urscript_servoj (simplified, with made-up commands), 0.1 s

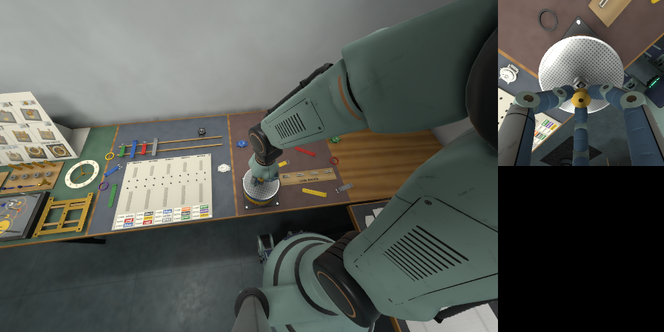R joints -26 4 138 -6 30 -161, 265 134 954, 0 1 -100, -98 -21 -1, 21, tips 0 -18 146, 16 9 146, -16 9 146. Torso joints 280. Base. Head -6 63. Camera 35 203 1510, 45 -5 -89, -11 -99 0
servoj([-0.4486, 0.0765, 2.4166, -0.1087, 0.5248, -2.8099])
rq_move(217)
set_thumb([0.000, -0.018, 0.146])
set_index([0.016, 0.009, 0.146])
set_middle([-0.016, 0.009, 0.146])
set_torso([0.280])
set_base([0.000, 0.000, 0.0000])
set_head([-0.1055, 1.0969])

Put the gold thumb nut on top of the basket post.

servoj([-0.4385, 0.1044, 2.4202, -0.1134, 0.4936, -2.8131])
rq_move(244)
set_thumb([0.000, -0.013, 0.144])
set_index([0.010, 0.006, 0.143])
set_middle([-0.008, 0.005, 0.143])
